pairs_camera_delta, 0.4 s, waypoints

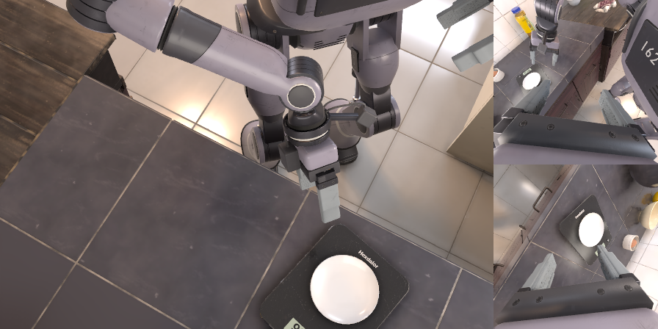R 115 51 911, 19 78 59, 30 53 -79, 80. L 315 -190 861, -76 42 49, 0 -76 65, 94. Camera 1001, 0 -37 -93

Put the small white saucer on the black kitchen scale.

R: position x=-1 y=-1 z=-2 rotation rx=+0.2 ry=-0.2 rz=+0.1 | L: position x=+0 y=+0 z=+0
